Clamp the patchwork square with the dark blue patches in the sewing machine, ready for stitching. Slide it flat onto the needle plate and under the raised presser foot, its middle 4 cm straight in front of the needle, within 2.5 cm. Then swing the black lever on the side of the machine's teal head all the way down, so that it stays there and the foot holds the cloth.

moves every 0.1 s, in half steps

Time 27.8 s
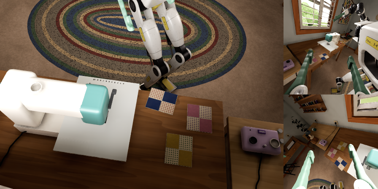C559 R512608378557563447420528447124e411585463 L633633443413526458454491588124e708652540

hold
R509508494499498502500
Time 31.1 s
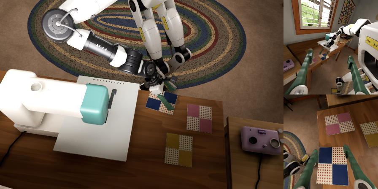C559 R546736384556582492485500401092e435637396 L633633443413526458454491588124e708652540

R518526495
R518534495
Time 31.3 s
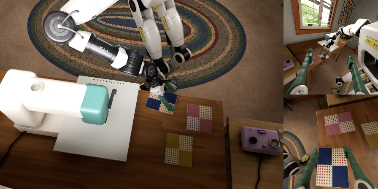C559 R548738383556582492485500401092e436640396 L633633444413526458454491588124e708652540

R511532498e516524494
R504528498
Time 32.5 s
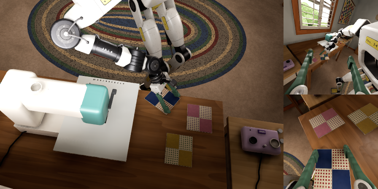C559 R547743381548582470447500415092e438647397 L633633444413526458454491588124e708652540

R482524488502544501500
R480524490501544503500
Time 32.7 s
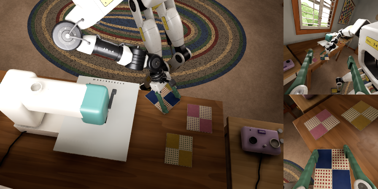C559 R547743380544582463436500423092e438650397 L633633444413526458454491588124e708652540

R480524490501544503500
R480524490502544501500
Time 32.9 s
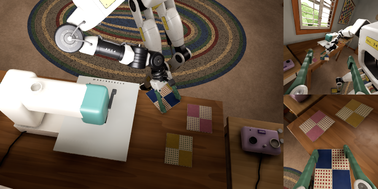C559 R546743380539582457426500433092e440653398 L633633444413526458454491588124e708652540

R480524490502544501500
R479524491502544504500
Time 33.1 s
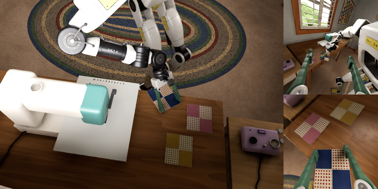C559 R545743379533582453418500443092e441656399 L633633444413526458454491588124e708652540

R479524491503544502500
R484524492503540502500
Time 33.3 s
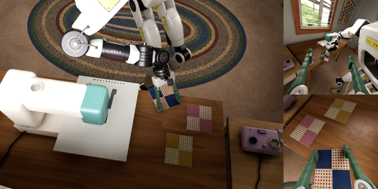C559 R544743378526582449411500455092e444660399 L633633444413526458454491588124e708652540

R485524493502532501500
R490522493502526501500e521574545
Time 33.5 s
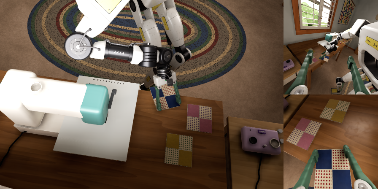C559 R543743378522582447407500463092e446666401 L633633444413526458454491588124e708652540

R487522494502526501500e521592574
R487522494502530501500e524610602
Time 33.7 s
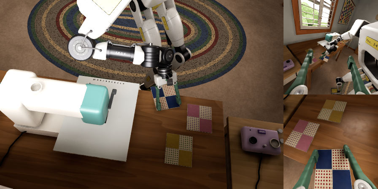C559 R543743378519582446406500467092e447675408 L633633444413526458454491588124e708652540

R483522494502534501500e530606612
R480522494503538502500e535586597
